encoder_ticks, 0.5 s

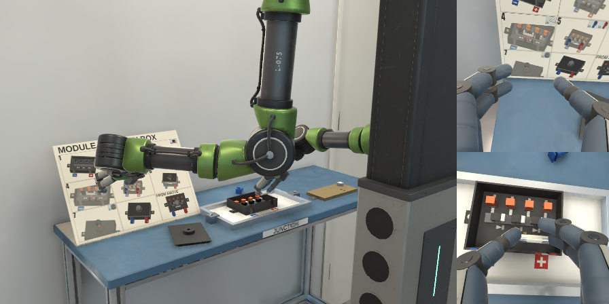R joints -4 -8 89 42 -60 55, 521 -133 931, 60 -3 -80, 16 -98 15, 26, tips 0 -23 145, 12 15 145, -12 26 146. L joints 47 -5 97 64 -95 25, 502 402 1060, 82 -3 -58, -3 -100 0, 50, tips 0 34 146, 12 -33 146, -12 -33 147. Torso joints 845. Base. Camera -617 861 1434, 78 -58 -24, -60 -80 0
1997,1959,3062,2526,1370,2670,26,0,-23,145,12,15,145,-12,26,146,2582,1996,3155,2776,964,2333,50,0,34,146,12,-33,146,-12,-33,147,845,0,0,2048

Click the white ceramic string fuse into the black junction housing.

1950,1979,3032,2514,1398,2714,13,0,-22,145,12,18,146,-12,19,145,2583,1996,3156,2776,964,2332,50,0,35,146,12,-32,147,-12,-32,147,845,0,0,2048
